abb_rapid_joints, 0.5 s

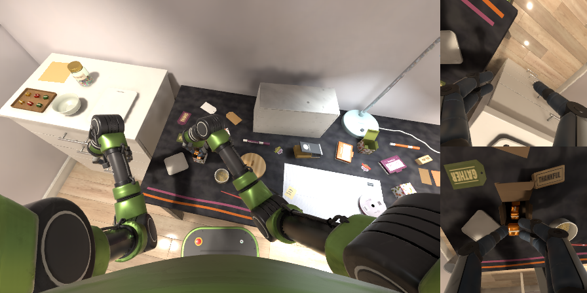R joints -33 13 91 28 -74 137, 485 105 94, -1 1 -100, -24 -97 -1, 16, tips 0 -17 145, 12 16 146, -12 16 147. L joints 20 3 110 -42 -106 -106, 426 420 130, 1 0 -100, -31 95 -1, 65, tips 0 42 142, 12 -41 142, -12 -41 143. Torso joints 637. Base. Head 0 62. Camera 98 1 874, 47 0 -88, 0 -100 0
T_ROB_R: MoveAbsJ [-33.3,13.1,90.7,27.6,-74.0,136.7], vmax, fine, tool0;
T_ROB_R: g_MoveTo 15.7;
T_ROB_R: Set_thumb [0.0,-16.7,145.0];
T_ROB_R: Set_index [11.5,16.2,146.1];
T_ROB_R: Set_middle [-11.5,15.9,146.7];
T_ROB_L: MoveAbsJ [19.8,3.1,109.8,-41.6,-106.1,-106.0], vmax, fine, tool0;
T_ROB_L: g_MoveTo 65.3;
T_ROB_L: Set_thumb [0.0,41.6,141.5];
T_ROB_L: Set_index [11.5,-40.6,142.3];
T_ROB_L: Set_middle [-11.5,-41.2,142.9];
Set_torso [636.9];
Set_base [0.0,0.0,0.0];
Set_head [0.0,61.9];

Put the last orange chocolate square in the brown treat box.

T_ROB_R: MoveAbsJ [-32.8,12.7,91.2,26.8,-73.9,137.4], vmax, fine, tool0;
T_ROB_R: g_MoveTo 0.5;
T_ROB_R: Set_thumb [0.0,-13.5,144.0];
T_ROB_R: Set_index [11.5,13.4,145.0];
T_ROB_R: Set_middle [-11.5,12.1,145.7];
T_ROB_L: g_MoveTo 65.4;
T_ROB_L: Set_thumb [0.0,41.0,141.9];
T_ROB_L: Set_index [11.5,-39.9,143.1];
T_ROB_L: Set_middle [-11.5,-40.5,142.9];
Set_base [-0.2,0.1,0.0];
